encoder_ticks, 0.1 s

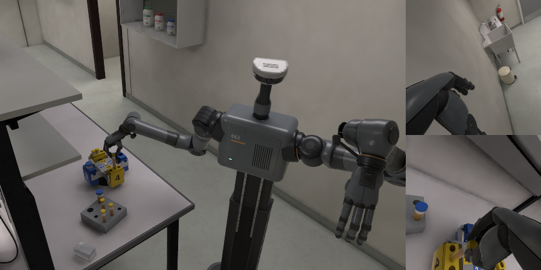R joints -30 14 72 109 43 -72 -11, 71 -723 223, 3 -3 -100, 60 -80 4, 13, tips 16 32 123, 25 61 125, 6 61 124, -14 43 56. L joints 53 93 -8 114 93 -96 39, 504 336 658, 0 0 -100, -100 0 0, 96, tips 17 13 122, 29 -106 123, 6 -107 125, -18 -107 121. Torso joints 916. Base. Camera 1189 210 1238, -79 -31 -53, -40 91 6
1702,2211,2862,3287,2534,1229,1920,13,16,32,123,25,61,125,6,61,124,-14,43,56,2656,3106,1953,3348,3102,958,2488,96,17,13,122,29,-106,123,6,-107,125,-18,-107,121,916,0,0,2048

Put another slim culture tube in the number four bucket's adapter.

1712,2195,2846,3256,2522,1269,1899,0,16,41,120,25,56,123,6,56,121,-13,43,56,2656,3106,1953,3348,3102,958,2488,96,17,13,122,29,-106,123,6,-107,125,-18,-107,121,916,0,0,2048
